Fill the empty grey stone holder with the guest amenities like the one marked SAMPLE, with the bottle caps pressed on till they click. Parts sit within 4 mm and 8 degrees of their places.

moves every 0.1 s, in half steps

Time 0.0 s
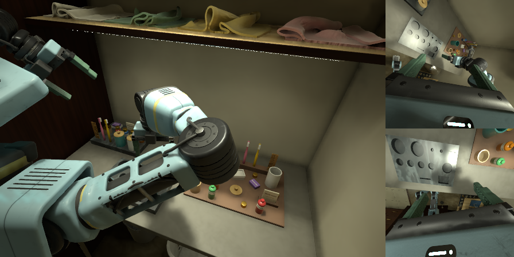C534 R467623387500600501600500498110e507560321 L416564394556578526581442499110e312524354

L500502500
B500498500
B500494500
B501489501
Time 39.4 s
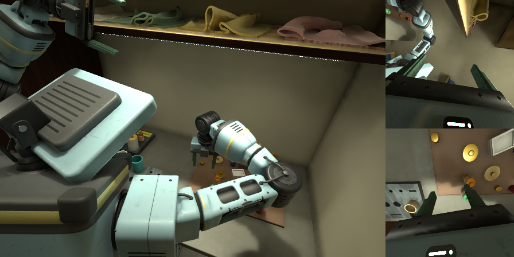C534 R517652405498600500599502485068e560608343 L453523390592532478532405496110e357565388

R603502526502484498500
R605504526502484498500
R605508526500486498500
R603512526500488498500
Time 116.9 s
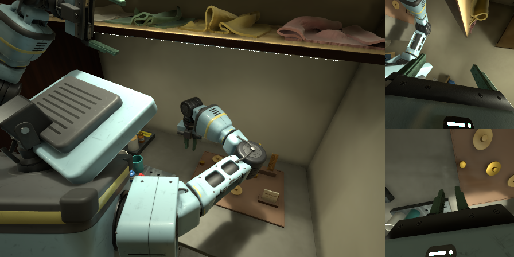C534 R500652431499600500593501463026e545611370 L453523390592532478532405496110e357565388

R602514530
R600518530
R598528530e511500485
R591538529
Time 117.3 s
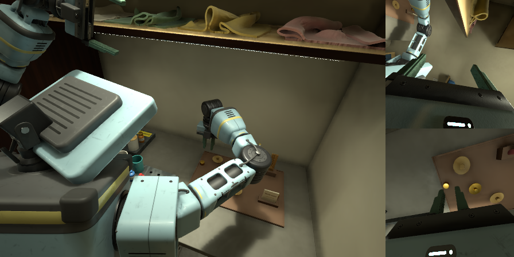C534 R524657439499600501593501463026e548612366 L453523390592532478532405496110e357565388

R581552524
R564564518
R539556512
R515540505
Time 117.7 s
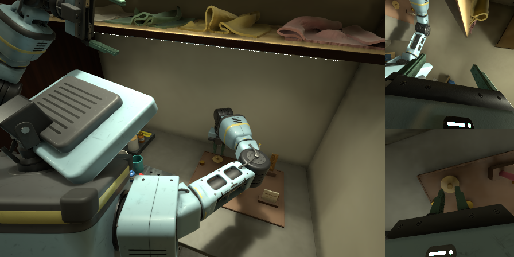C534 R536669442499600501593501463026e548615366 L453523390592532478532405496110e357565388

R502522502
R500506500
hold
hold
R500508500
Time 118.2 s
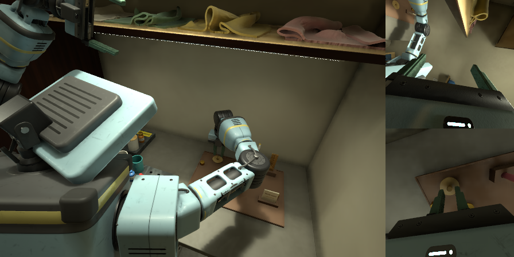C534 R536670442499600501593501463026e548616365 L453523390592532478532405496110e357565388

R498516498
R498522498
R498522500
R500520500
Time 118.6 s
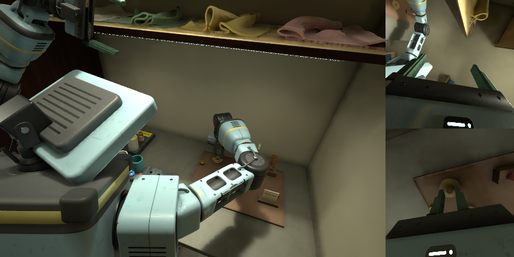C534 R535674442499600501593501463026e548618365 L453523390592532478532405496110e357565388

R500516500
R500510500
hold
hold
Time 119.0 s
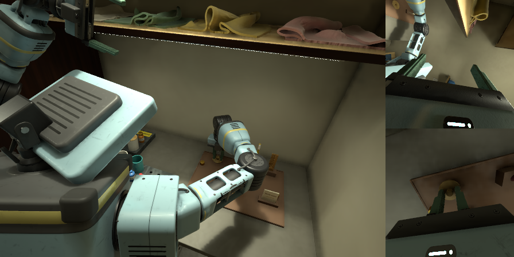C534 R535677442499600501593501463026e548619365 L453523390592532478532405496110e357565388

R500500500500500500483
hold
hold
hold
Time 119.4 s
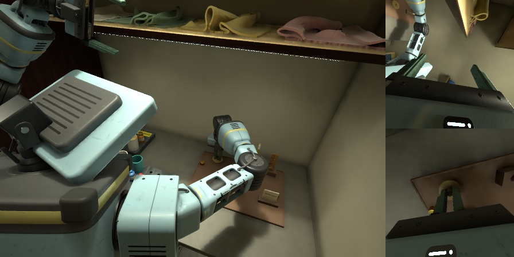C534 R535677442499600501593501463014e548619365 L453523390592532478532405496110e357565388

hold
R500500500500500500494
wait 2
R500488500
R500472500
R494452501
R486436497e502472502
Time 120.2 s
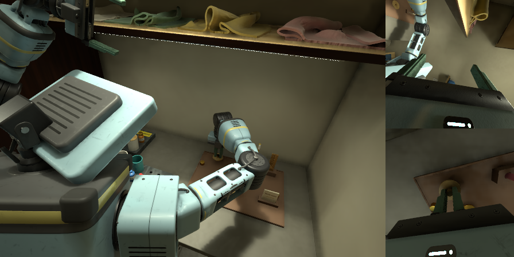C534 R535671442499600501593501463014e548617365 L453523390592532478532405496110e357565388

R465422495e500466504
R443418494500502500500
R421428490
R408442489
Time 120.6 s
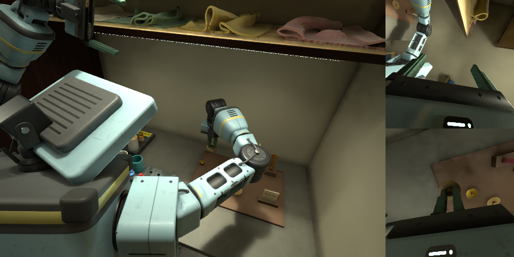C534 R524655440499600501593501462014e547611367 L453523390592532478532405496110e357565388

R398458488
R394468487
R392480485e469490535
R390484485e465490536
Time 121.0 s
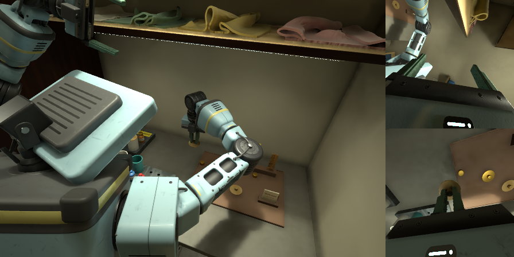C534 R501647437500600501593501462014e542609374 L453523390592532478532405496110e357565388

R390490485e458494540
R390494487e452498543
R390500487e446500546
R390500487e444498544
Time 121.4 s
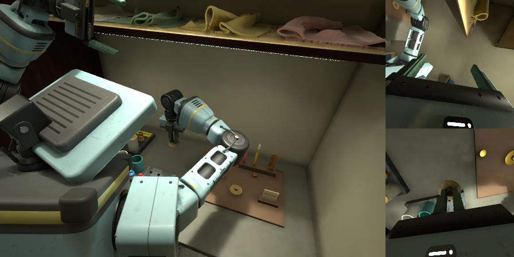C534 R477646434500600500593501462014e532608382 L453523390592532478532405496110e357565388

R390502485e440498542
R388502485
R388502485
R390504485
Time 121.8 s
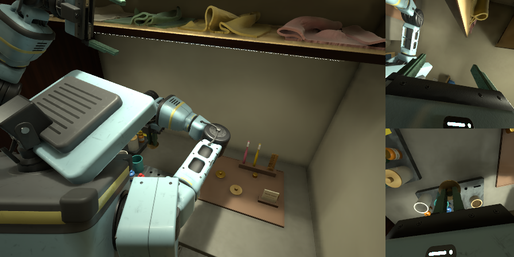C534 R453646431499600500593501462014e518608392 L453523390592532478532405496110e357565388

R392508487
R392512487e416498529
R394516487e418498522
R402520488e421504518
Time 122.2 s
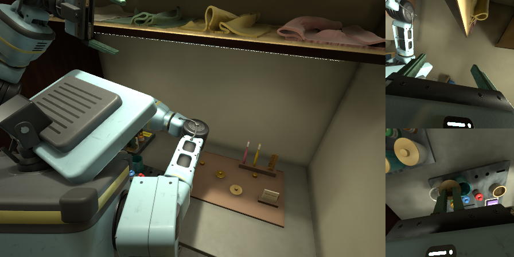C534 R430649428499600500593500462014e500608398 L453523390592532478532405496110e357565388

R431528491e441512512
R461528494
R486516499
hold
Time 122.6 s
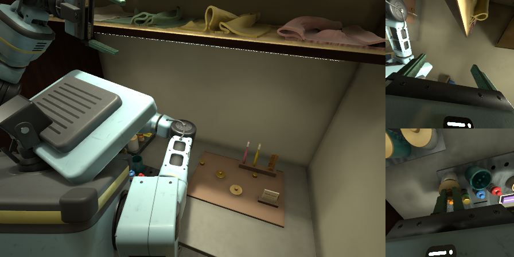C534 R420654426499600500593501462014e491611399 L453523390592532478532405496110e357565388

R500500500
hold
hold
R502504500498498500500
R504506500
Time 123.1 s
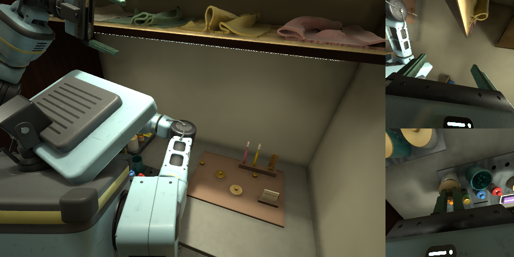C534 R420654426499600500593501463014e491611399 L453523390592532478532405496110e357565388

R502508500
R500508500
R500510500
R500508500
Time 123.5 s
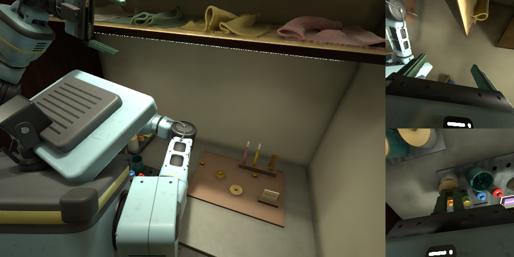C534 R420656426499600499593501463014e491612399 L453523390592532478532405496110e357565388

R500508500
R500508500
R500506500
hold
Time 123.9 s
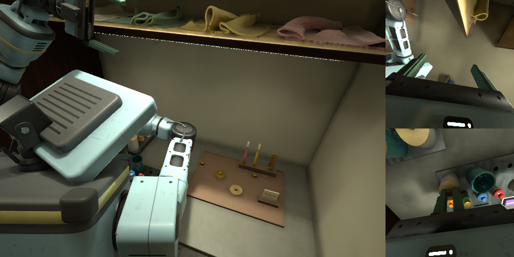C534 R420657426499600499593501463014e492613399 L453523390592532478532405496110e357565388

hold
R500502500500500502510
R500502500500500502507
hold
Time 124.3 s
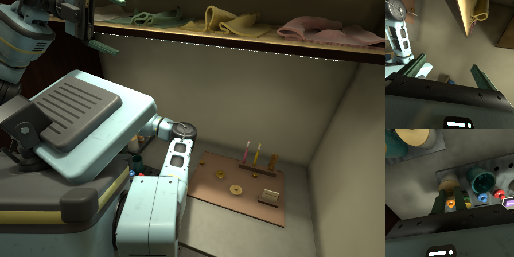C534 R420657426498600499593501463021e492613399 L453523390592532478532405496110e357565388

hold
R500490500
R500474500
R506452499
R514432501
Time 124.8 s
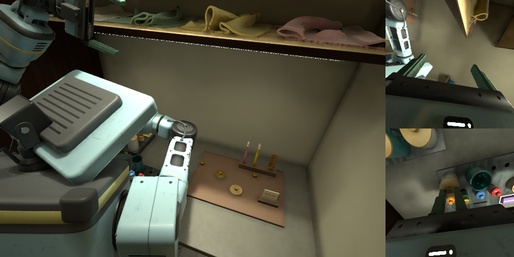C534 R420652426498600499593502463021e492611399 L453523390592532478532405496110e357565388

R536422502500500498503e529442493
R564424502e553434487
R586434499e572438479
R598452498e582452472
